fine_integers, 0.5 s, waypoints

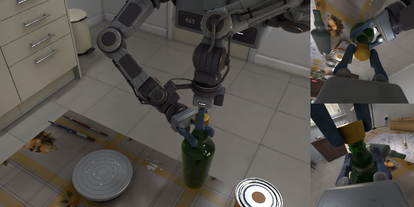R 394 116 205, 41 91 0, 91 -41 0, 43. L 392 110 267, 0 0 -100, -97 -26 0, 34. Base. Camera 931 306 793, -65 -40 -65, -53 85 -1
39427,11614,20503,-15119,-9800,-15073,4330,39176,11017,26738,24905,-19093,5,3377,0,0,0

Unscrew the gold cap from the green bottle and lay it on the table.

39430,11563,20495,-15089,-9800,-15146,3391,39163,11023,27165,29473,-10762,24,6,18,-22,2
